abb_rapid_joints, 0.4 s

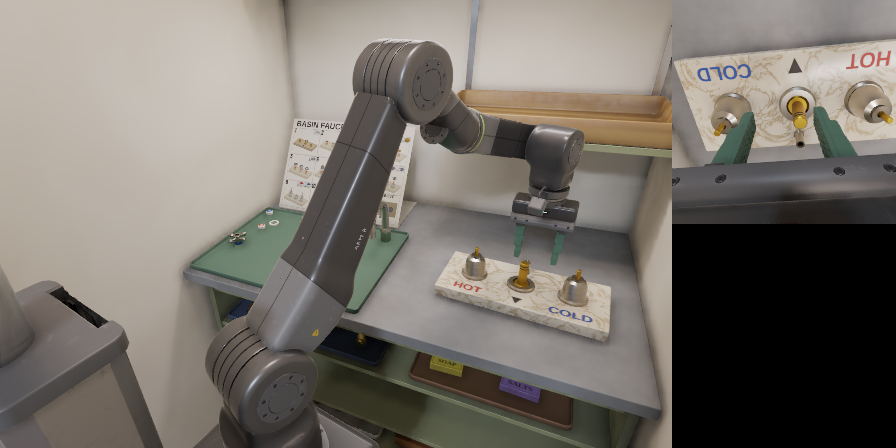R joints 16 44 63 0 72 -21, 612 -232 131, 0 0 -100, -8 100 0, 58. Torso joints 438. Camera -201 -345 609, 70 53 -47, 58 -81 -6
MoveAbsJ [16.5,44.3,63.2,-0.2,72.5,-21.2], vmax, fine, tool0;
g_MoveTo 57.8;
Set_torso [438.2];

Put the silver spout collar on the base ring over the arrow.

MoveAbsJ [7.8,37.1,77.3,-0.2,65.6,-12.5], vmax, fine, tool0;
